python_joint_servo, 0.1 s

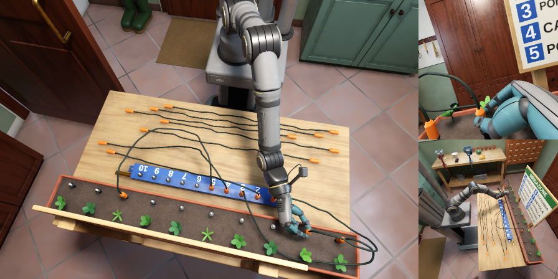R joints -21 58 0 81 -12 -36 74, 665 289 124, 38 82 -43, 93 -34 17, 1, tips 17 29 103, 14 49 106, 6 38 53. Torso joints 577. Base. Camera 780 77 892, -40 -12 -91, -20 98 -4
arm.servo_j([-0.358, 1.011, 0.001, 1.421, -0.209, -0.624, 1.297])
arm.gripper.move(0.001)
arm.move_thumb(0.017, 0.029, 0.103)
arm.move_index(0.014, 0.049, 0.106)
arm.move_middle(0.006, 0.038, 0.053)
torso.move(0.577)
base.move(0.000, 0.000, 0.000)

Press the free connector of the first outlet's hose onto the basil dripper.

arm.servo_j([-0.371, 1.043, -0.009, 1.415, -0.186, -0.653, 1.268])
arm.gripper.move(0.000)
arm.move_thumb(0.017, 0.057, 0.089)
arm.move_index(0.020, 0.017, 0.087)
